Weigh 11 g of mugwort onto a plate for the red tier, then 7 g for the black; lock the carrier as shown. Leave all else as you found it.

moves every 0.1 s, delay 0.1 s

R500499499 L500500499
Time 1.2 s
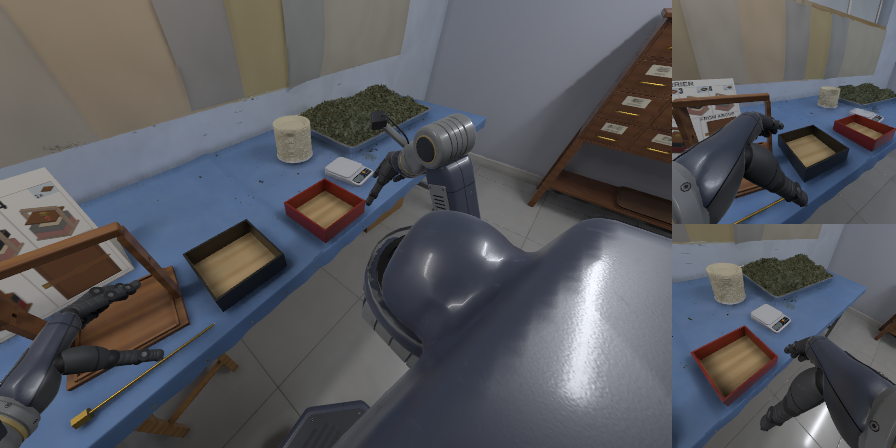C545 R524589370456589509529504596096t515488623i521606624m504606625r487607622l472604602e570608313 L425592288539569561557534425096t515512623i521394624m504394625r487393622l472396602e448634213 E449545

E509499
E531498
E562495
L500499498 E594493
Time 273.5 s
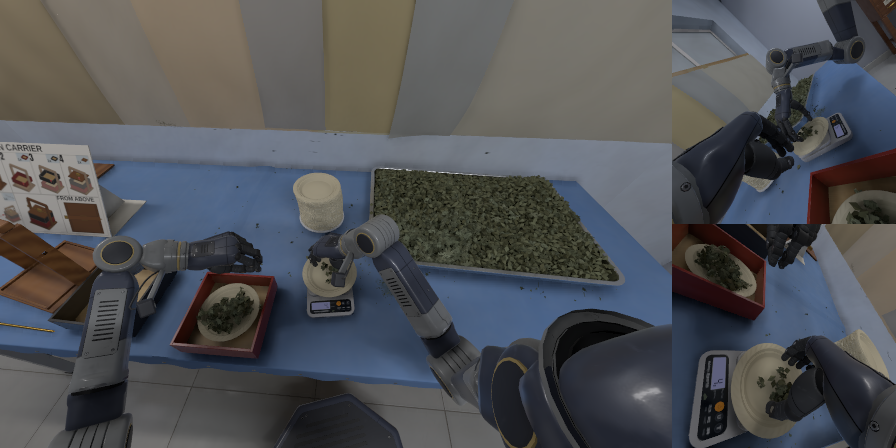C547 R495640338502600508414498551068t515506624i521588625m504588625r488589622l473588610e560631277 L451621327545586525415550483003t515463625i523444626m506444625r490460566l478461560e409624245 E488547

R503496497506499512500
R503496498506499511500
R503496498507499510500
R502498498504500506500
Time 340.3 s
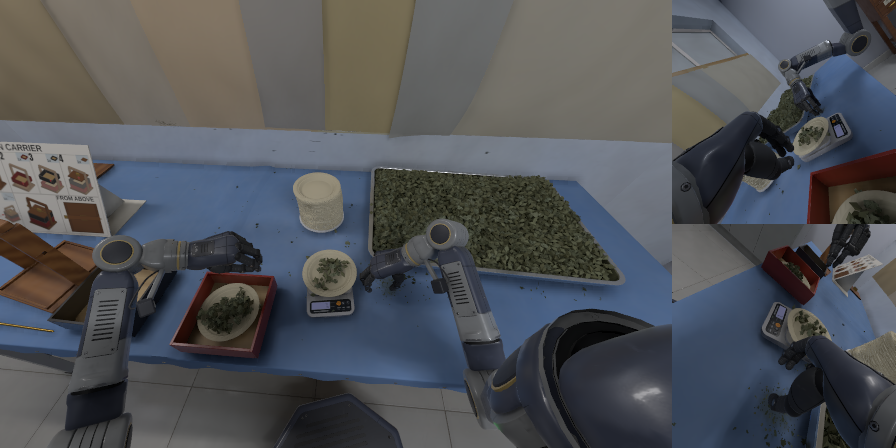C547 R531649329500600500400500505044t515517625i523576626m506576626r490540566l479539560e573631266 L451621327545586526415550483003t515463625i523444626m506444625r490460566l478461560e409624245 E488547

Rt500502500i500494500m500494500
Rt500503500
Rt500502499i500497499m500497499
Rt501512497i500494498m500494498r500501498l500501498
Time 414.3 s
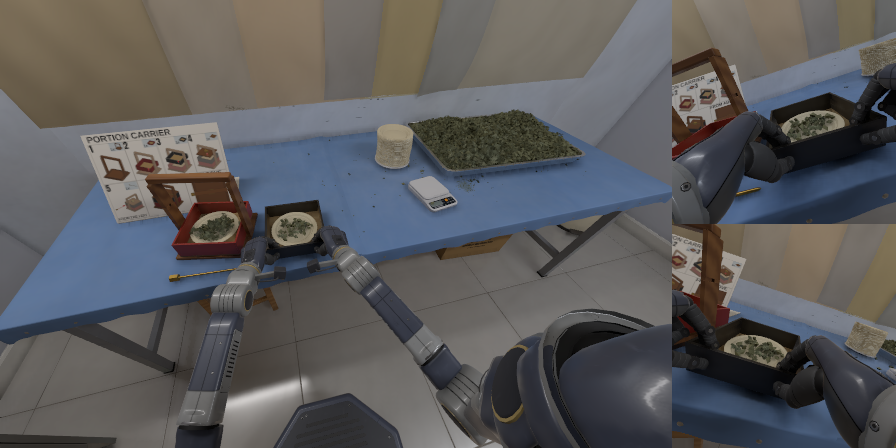C547 R485647365454581537492454589003t515535624i525553626m506551624r490540561l479540555e562634264 L454648358526581553529546416002t515463624i524446625m507447625r490460560l479461554e444636232 E488547

Ri496487494m500494497r500501497l500501498
Lr500499498l500499499
R500498499 L500497499
R500493499r500501498l500501498 L500492499
R500486499 L500486499r499499499l500499499
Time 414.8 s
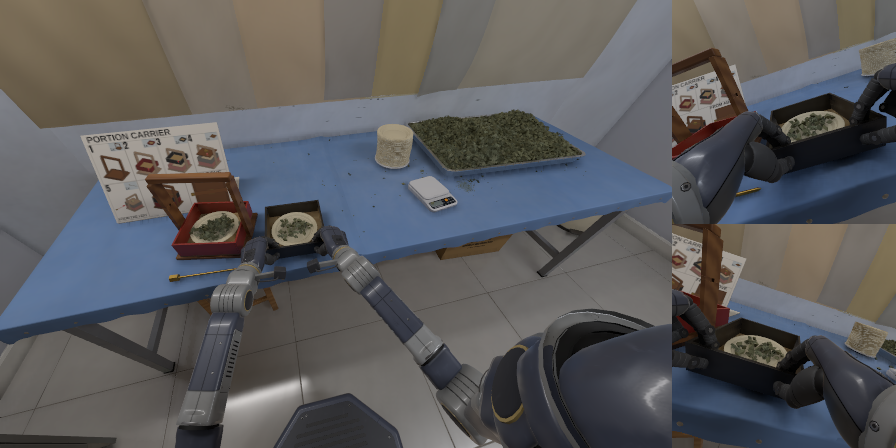C547 R485647365454581537492454589002t515535624i524552626m507552624r490541558l479541552e562634264 L454647358526581553529546416002t515463624i524446625m507447625r491460557l479460552e444636232 E488547

R501482495e504499504 L501481496
R502479491e503500499 L502479491
R504475486502501500500e499501493 L503476485r500498499
R504473480e496502487 L504473480
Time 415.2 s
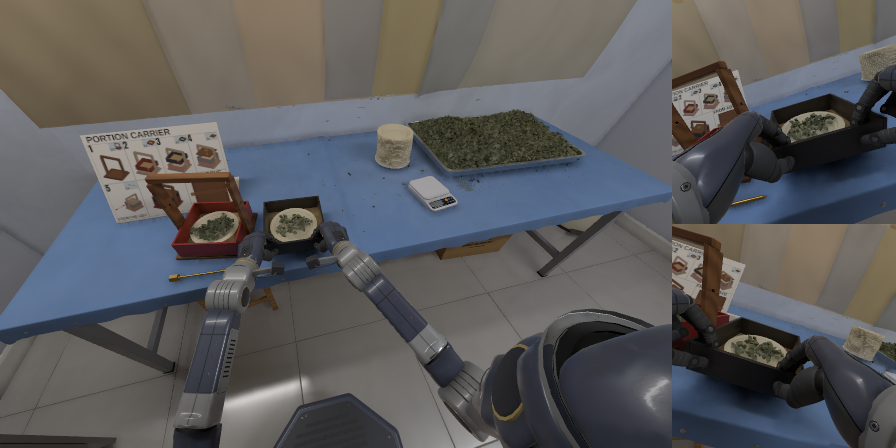C547 R486640363454581538492454589002t515535624i524552626m507552624r490542556l478541551e563633265 L454640356526580554529546416002t515463624i524446625m507447625r490459556l478459551e444636232 E488547

R505472477501500500500e493503484 L505472477
R506472476e491503484 L505472476
R505472475e490502485 L505471476
R505473477e490501488 L505473477
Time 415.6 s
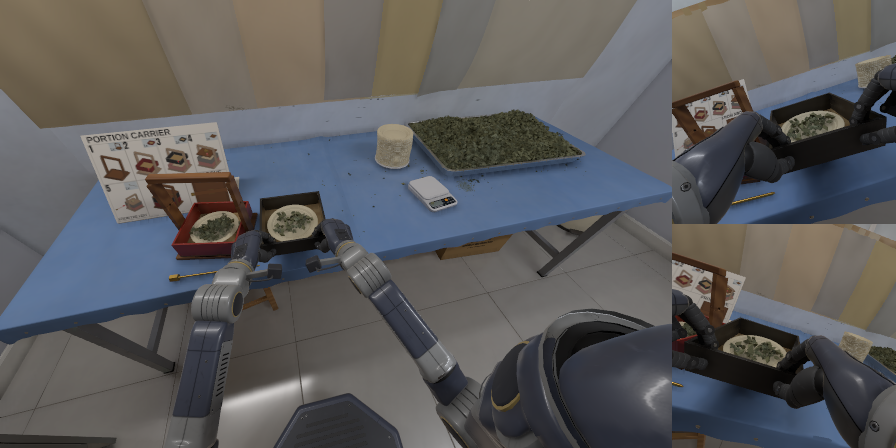C547 R488628354454580539493453588002t515535624i524552626m507552624r490542556l478541551e560635258 L456628347526580554529547417002t515463624i524446625m507447625r490457556l478459551e446636228 E488547

R503483486e494500494 L503483485
Rt502521492i496486494m499494497r499501500e499500499
hold
hold
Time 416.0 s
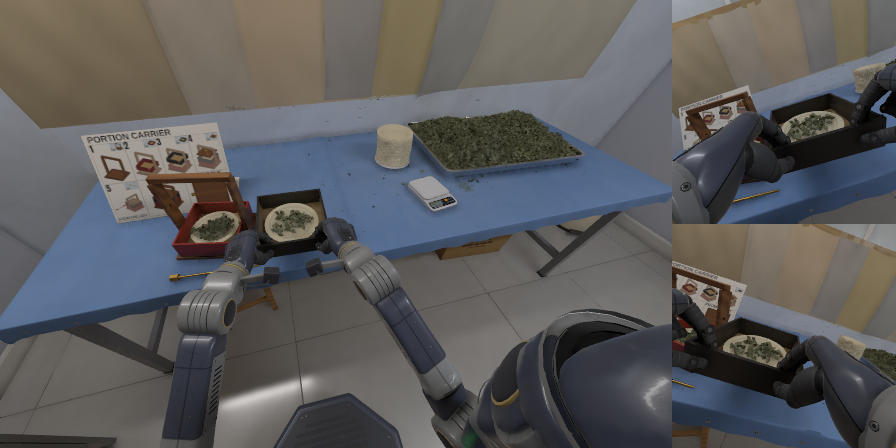C547 R489621348455580539492453588002t515535624i524552625m507552624r490542556l478541551e558635255 L458621341525580554529547416002t515463624i524446625m507447625r490457556l478459551e446636226 E488547

hold
hold
hold
hold
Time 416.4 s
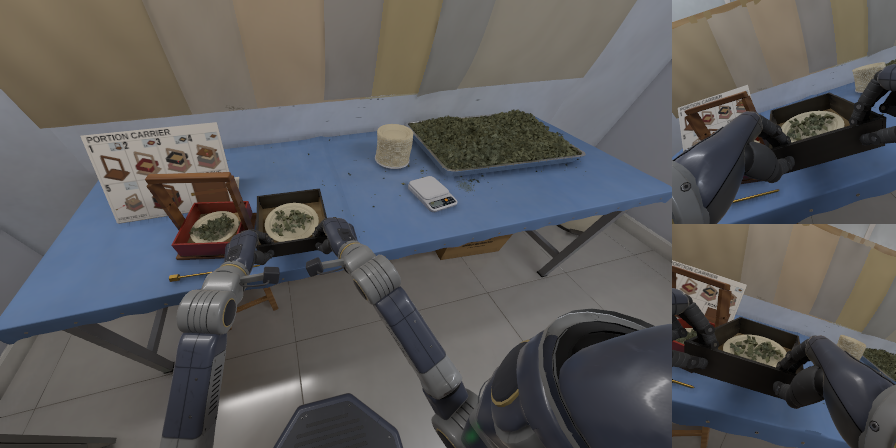C547 R489621348455580538492454588002t515535624i525552625m506552624r490543556l478541551e558635255 L458621341526580554529546416002t515463624i524446625m507447625r490457556l478459551e446636226 E488547

R488498483500502500500 L487498486500502500500
R476497467499504499500 L474497473499505499500
R470497462498505499500 L468497469498505499500
R469498465498506499500i495485494m500495498 L467497472498505499500
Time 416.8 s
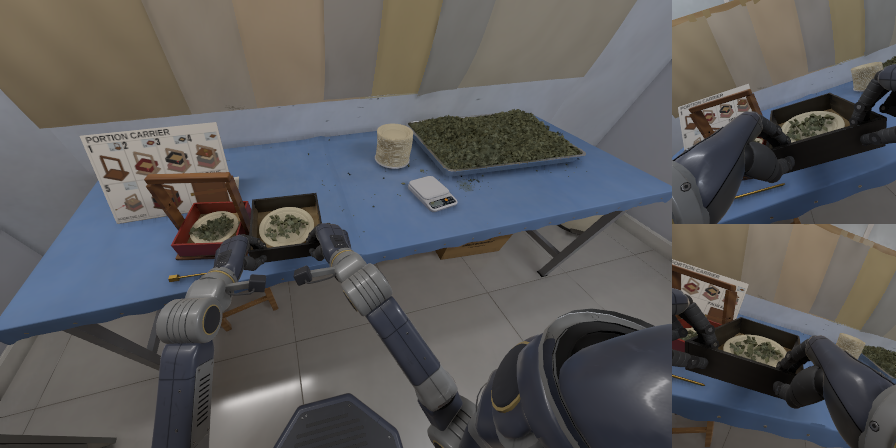C547 R484621341456581539495455589002t515535624i525552626m506552624r490543556l478541551e555636252 L452621335528581552527545415002t515463624i524446625m507447625r490457556l478459551e449635221 E488547

R468498473499505499500 L466499479499505499500
R466498480500503500500 L465500484499504500500
R462499485500502500500 L461500487
R460500488 L458500490500501500500
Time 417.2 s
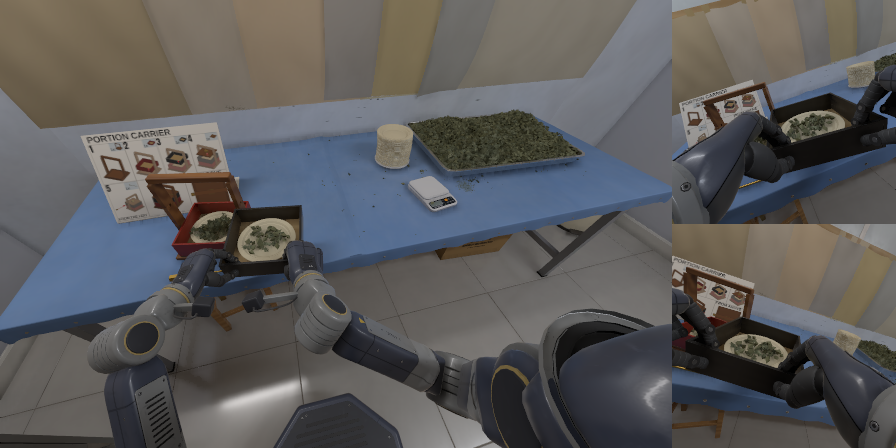C547 R469620329460582540501457590002t515535624i522552626m507552625r490543556l478541551e555633273 L438621325532582548521543412002t515463624i524446625m507447625r490457556l478459551e452635221 E488547

R459499491501501500500 L457500493500502500500
R458500492e462482529 L457500494
R458501492500501500500e462481523 L457500495500501500500
R459501493500501500500 L458501495i498509497m498512494
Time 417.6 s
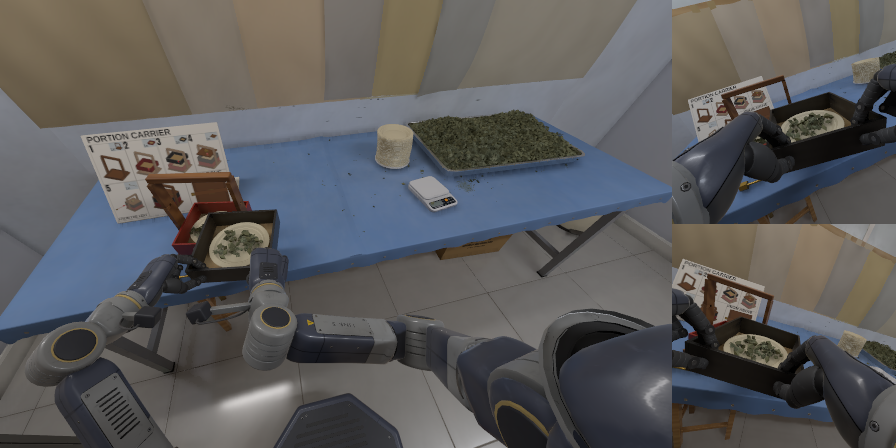C547 R451621325461583541503457590002t514535624i521552626m507552625r490543556l478541551e540625289 L419621322533582547519543412002t515463624i524446625m507447625r490457556l478459551e448636230 E488547

R460501493 L458500495501501500500
R460501493501501500500 L459500495
R460501493 L459500495500501500500e472495516
R463502495 L461501497
